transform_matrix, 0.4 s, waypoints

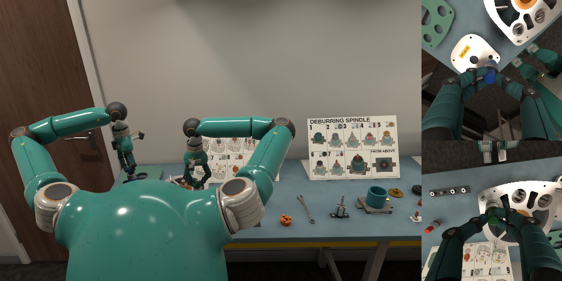R 374 -89 187, 0 1 -100, 6 100 1, 9, tips 0 -13 145, 12 13 146, -12 14 146. L 374 166 259, 0 -1 -100, -76 -65 1, 9, tips 0 13 145, 12 -14 146, -12 -14 146. Base. Camera -506 -210 828, 89 6 -46, 4 -100 -6
right matrix: -0.998 0.062 0.004 0.374 0.062 0.998 0.007 -0.089 -0.003 0.007 -1.000 0.187; gripper: 0.009; thumb: 0.000 -0.013 0.145; index: 0.012 0.013 0.146; middle: -0.012 0.014 0.146
left matrix: 0.648 -0.762 -0.002 0.374 -0.762 -0.648 -0.009 0.166 0.005 0.007 -1.000 0.259; gripper: 0.009; thumb: 0.000 0.013 0.145; index: 0.012 -0.014 0.146; middle: -0.012 -0.014 0.146
base: 0.000 0.000 0.000

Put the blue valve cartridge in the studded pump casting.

right matrix: -0.998 0.068 0.008 0.374 0.068 0.998 0.003 -0.089 -0.008 0.004 -1.000 0.153; gripper: 0.000; thumb: 0.000 -0.001 0.139; index: 0.012 0.003 0.142; middle: -0.012 0.003 0.141
left matrix: 0.648 -0.762 -0.002 0.375 -0.762 -0.648 -0.009 0.166 0.006 0.007 -1.000 0.261; gripper: 0.000; thumb: 0.000 0.000 0.139; index: 0.012 -0.002 0.141; middle: -0.012 -0.003 0.142
